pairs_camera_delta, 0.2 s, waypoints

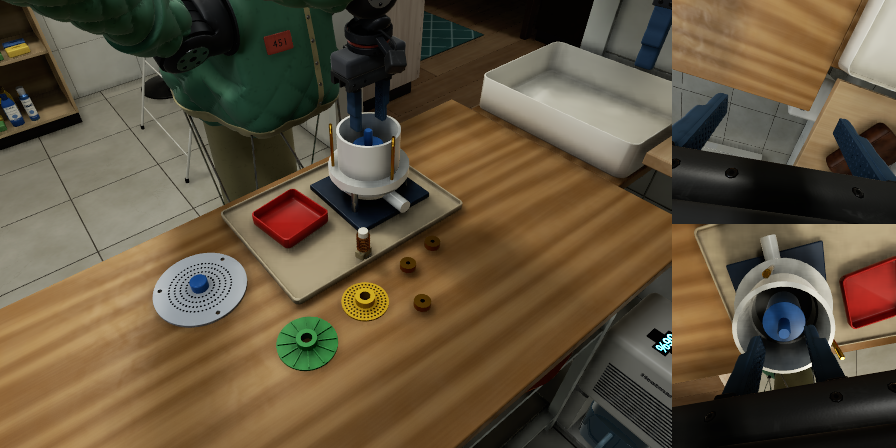R 54 -176 816, 4 72 69, -80 43 -40, 42. L 421 -230 625, 5 72 69, 74 -49 46, 110. Camera 604, -5 -73 -69

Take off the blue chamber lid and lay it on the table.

R: position x=+0 y=+3 z=+3 rotation rx=+0.0 ry=+0.1 rz=-0.1 | L: position x=+0 y=-1 z=+0
